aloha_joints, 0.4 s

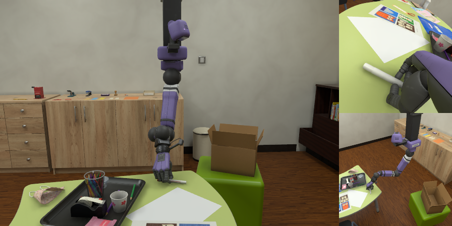R joints 15 22 93 -39 -72 48, 597 -41 656, 7 25 -97, 96 -28 0, 0, tips 17 36 104, 19 60 105, 6 35 86, -9 31 78, -19 32 70. Torso joints 42. Base. Camera 1642 -82 1187, -98 4 -20, 4 100 -1
[0.260, 0.382, 1.619, -0.688, -1.265, 0.844, 0.00, 0.017, 0.036, 0.104, 0.019, 0.060, 0.105, 0.006, 0.035, 0.086, -0.009, 0.031, 0.078, -0.019, 0.032, 0.070, 0.042, 0.000, 0.000, 0.000]

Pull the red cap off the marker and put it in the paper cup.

[0.262, 0.377, 1.616, -0.687, -1.261, 0.843, 0.00, 0.018, 0.043, 0.100, 0.020, 0.053, 0.100, 0.006, 0.033, 0.080, -0.009, 0.030, 0.072, -0.016, 0.031, 0.065, 0.042, 0.000, 0.000, 0.000]
